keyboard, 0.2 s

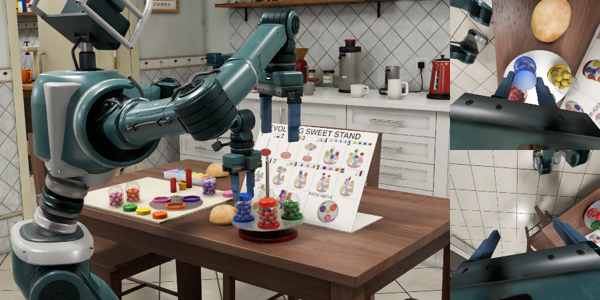R 104 204 1289, -1 100 0, -37 0 93, 110. L 41 460 1778, 1 100 0, 74 -1 68, 45. Base. Camera 575, 0 18 98, 100 2 0

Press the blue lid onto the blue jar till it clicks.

L> f8 x11
